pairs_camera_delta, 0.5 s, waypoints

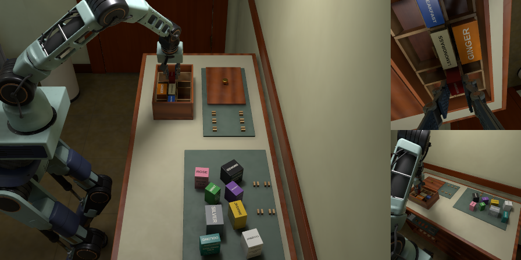R -96 -229 1595, -1 41 91, -100 -1 -1, 25. Base. Camera 1077, 1 -71 -71

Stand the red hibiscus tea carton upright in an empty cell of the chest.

position x=+1 y=+20 z=+20 rotation rx=+0.1 ry=+0.1 rz=+0.0 grip=-12 | base forward=+0 left=+0 turn_left=+0.0
